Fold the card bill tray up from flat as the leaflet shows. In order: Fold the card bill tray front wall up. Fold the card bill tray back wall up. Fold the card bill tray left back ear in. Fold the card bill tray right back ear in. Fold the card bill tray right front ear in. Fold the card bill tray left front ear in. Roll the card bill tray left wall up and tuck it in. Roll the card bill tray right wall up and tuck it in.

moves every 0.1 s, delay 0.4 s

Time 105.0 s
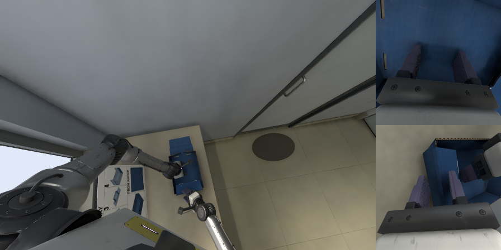C568 R495734232442572538482443580037e554653155 L491746267536593510528500404060e420645279 E523569

R500509501488500497500
R500509501485500497500
R500509500483500496500
R501511497481500496500
R501513496481500496496
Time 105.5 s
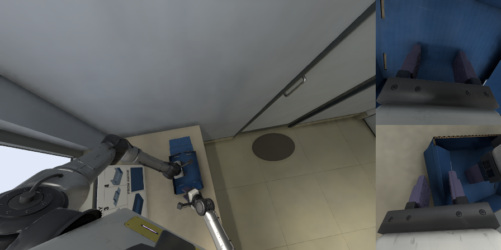C568 R495737234444578529481454587037e551655159 L491746267536593510528500404060e420645279 E523569

R501514496481500496500
R501513494482500496500
R502511493485500497490
R502510492490500498490
R502509492495500499490
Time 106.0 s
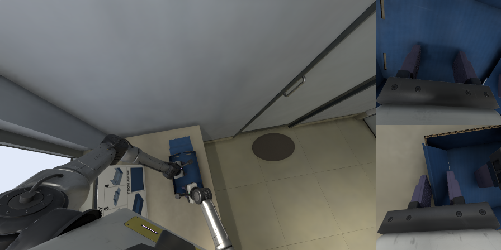C568 R494739235450586505479482596031e545657167 L491746267536593510528500404060e420645279 E523569

R502508491497500499490
R502507490497500499490
R502507490497500499490
R502507491497500500490
R502506492497500500490
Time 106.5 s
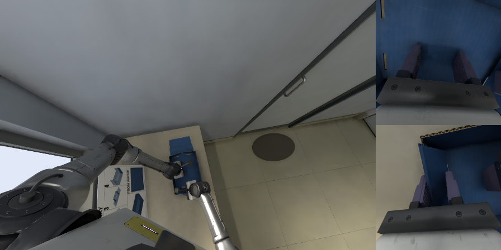C568 R494740235453588492479498598027e543658173 L491746267536593510528500404060e420645279 E523569

R502506492498500499490
R501506493498500499490
R501506493497500499490
R501504497498500500493
R501503497
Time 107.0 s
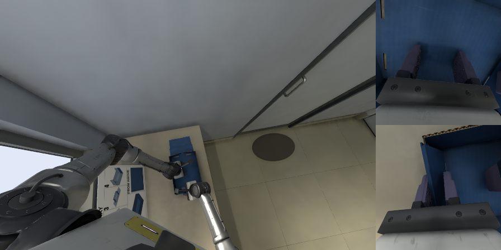C568 R495740235452588491479498598021e543658173 L491746267536593510528500404060e420645279 E523569

hold
hold
hold
hold
hold
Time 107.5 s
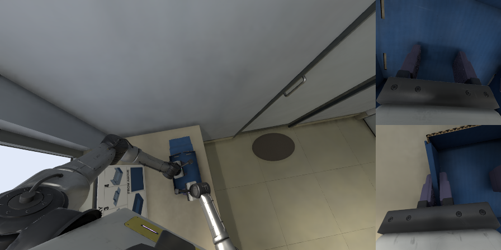C568 R495741233453588490478500598009e543658173 L491746267536593510528500404060e420645279 E523569

hold
hold
hold
hold
hold
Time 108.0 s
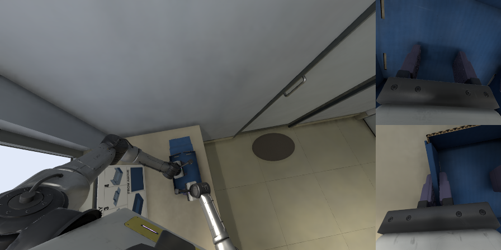C568 R495741233453588489479500598008e543658173 L491746267536593510528500404060e420645279 E523569

hold
hold
hold
hold
hold
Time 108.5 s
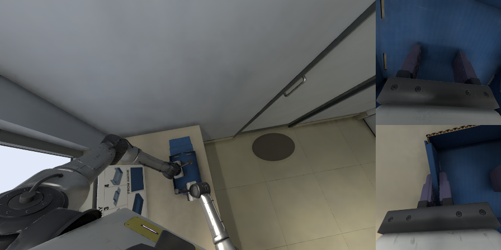C568 R495741233453588489479500598008e543658173 L491746267536593510528500404060e420645279 E523569

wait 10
R500505498
R501508498
R501511498
R501513498
R500513498
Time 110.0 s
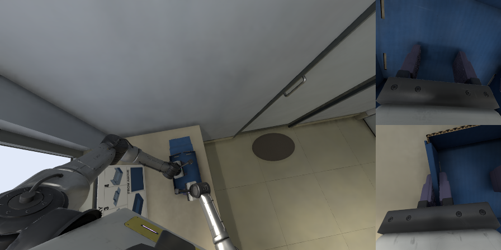C568 R495741233453588489479500598008e543658173 L491746267536593510528500404060e420645279 E523569

R500513498
hold
hold
hold
hold
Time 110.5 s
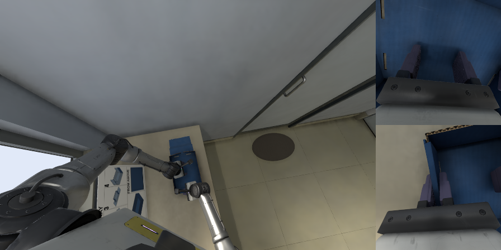C568 R495743233454588490479500598009e542658174 L491746267536593510528500404060e420645279 E523569

hold
hold
hold
hold
hold
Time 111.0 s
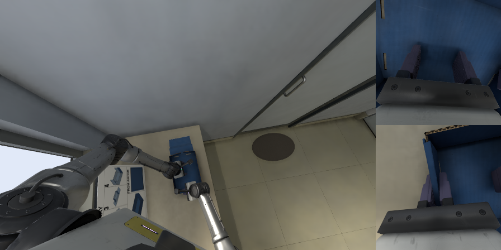C568 R495743233455589490478500598009e542658174 L491746267535593510528500404060e420645279 E523569

R500508498
R500507498
R500509498
R500511498
R500512498
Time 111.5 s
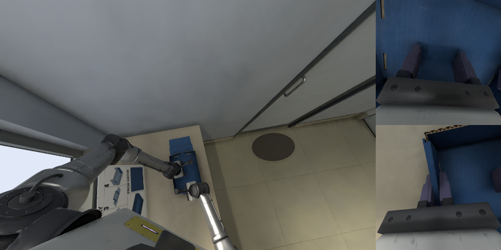C568 R495743233455589490478500598009e542658174 L491746267535593510528500404060e420645279 E523569

hold
R499512498
hold
R499512498
hold
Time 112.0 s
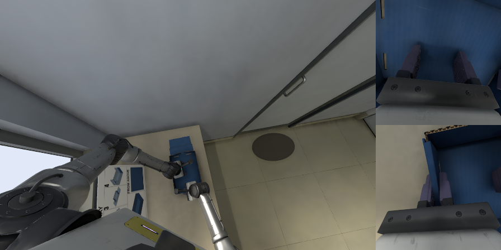C568 R495743233455589490478500598009e542658174 L491746267536593510528500404060e420645279 E523569

hold
hold
hold
hold
hold
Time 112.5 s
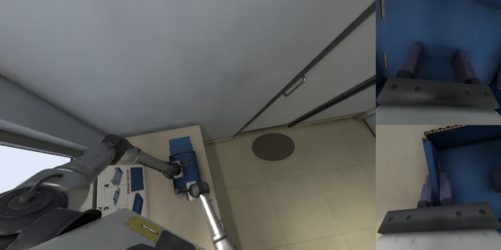C568 R495743233456589490478501598009e542658174 L491746267535593510528500404060e420645279 E523569

hold
hold
hold
hold
hold
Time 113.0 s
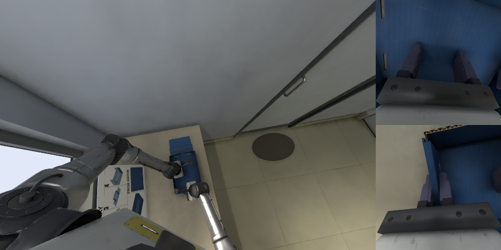C568 R495743233456589490478501598009e542658174 L491746267535593510528500404060e420645279 E523569

hold
hold
hold
hold
hold
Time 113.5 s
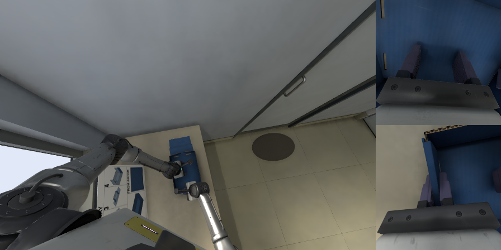C568 R495743233456589490478501598009e542658174 L491746267535593510528500404060e420645279 E523569

hold
hold
R499511497
hold
hold
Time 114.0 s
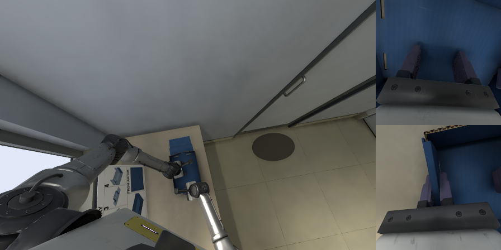C568 R495743233456589490478501598009e542659174 L491746267536593510528500404060e420645279 E523569

R500512497
hold
R500513497
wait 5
R500508497
R500503497500501504515
R499500498
R499497498
hold
R499497498
hold
R501501498499500501500
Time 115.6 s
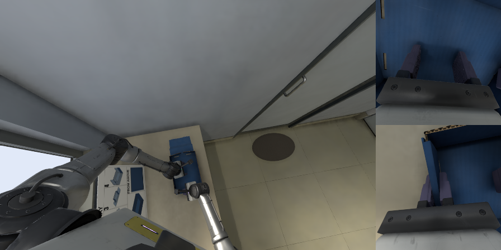C568 R495743233456589490478500598009e542658174 L491746267536593510528500404060e420645279 E523569

R501501499
hold
hold
R501502499500500501476
R501503499 L499507499500500500480
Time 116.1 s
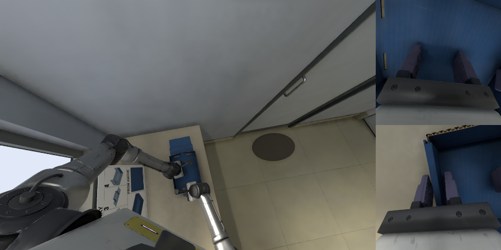C568 R495742233454588489479500598024e542658173 L491746267536593510528500404060e420645279 E523569

L499492499
L499473499500500499460
R500501499 L501459501
R500500498 L500456501500500500460e482485515
R501497491 L501457499500500500460
R502495483500499501500 L499460499500500500467
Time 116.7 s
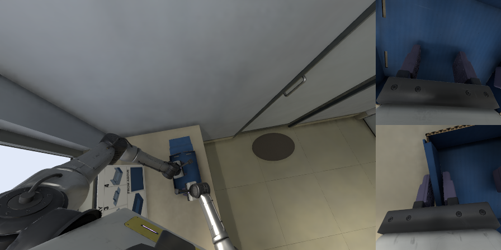C568 R495742233454588490479500598014e542658173 L491743267536593510528500404056e419644280 E523569

R503494476500497500500 L497476501497499498500
R504493472500497500500 L493494502494498496500
R504493467500497500500 L491502502493498495500
R505494462500497500500 L491503503493498495500
R506494460500496500500 L491503503493497496500
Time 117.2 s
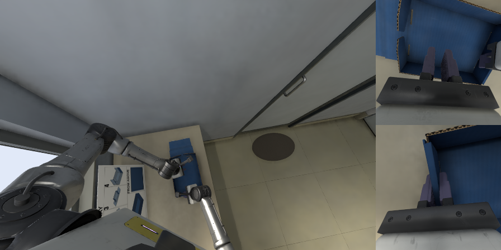C568 R496741228453588489477500597009e543658170 L491720267536593510528499404011e409636288 E523569

R506494459500496500500e516488472 L491502503493497496500
R506495459500496500500e516487473 L490502503493498495500
R506497458500496501500 L491503504493498495500
R505499460500496501500 L491503503493498495500
R506500462500497500500 L491502503493498495500
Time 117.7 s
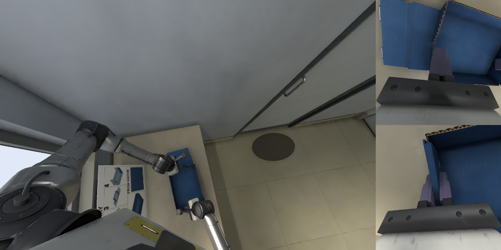C568 R499737209454588486471500596009e549653154 L486721269544590500532484407000e403633289 E523569

R505500466500497500500 L490502503493498496500
R504500470500497500500 L491506503493497496500
R504500476500498500500 L495521502493498495500
R503501480500498500500 L498538501494498496500
R502501489 L501546500495498497500
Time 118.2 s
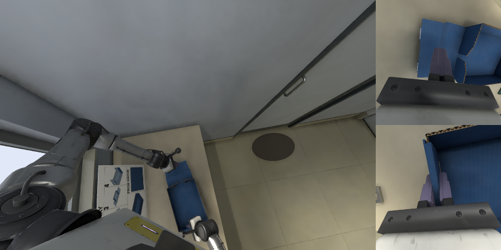C568 R502735187455588483465500594009e556646140 L481722270552585491534469411000e398629290 E523569

L500544498494498497500
R500500500 L502529493490499495500
L505513487485500494500
R500501501 L507504485484500493500
R500503500 L506500486484500494500
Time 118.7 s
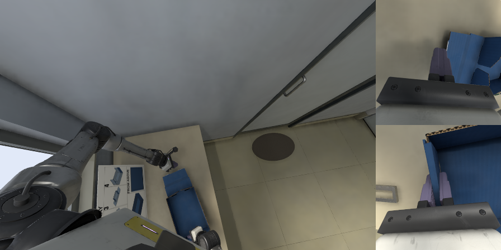C568 R504735177456588481461500592009e559641134 L479738271559579483535456417000e404634289 E523569

R500509500 L505493485488500496500
R500515501 L506487486494500497500e502496506
R499516504500500500500 L506483484497501499500e495494506
R499514503499499499500 L505483486499501500500e491494505
R499510502499499499500 L503489491
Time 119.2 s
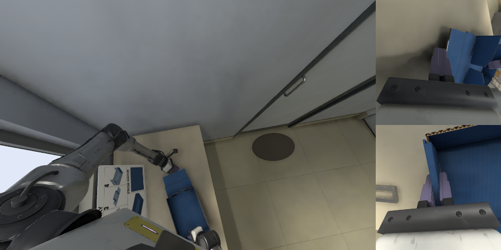C568 R504736176456588481462501592009e559642134 L482744265568564464529432432000e419638288 E523569

R499508501497500500500
R499507501497500500500
hold
hold
L504492492500500500524
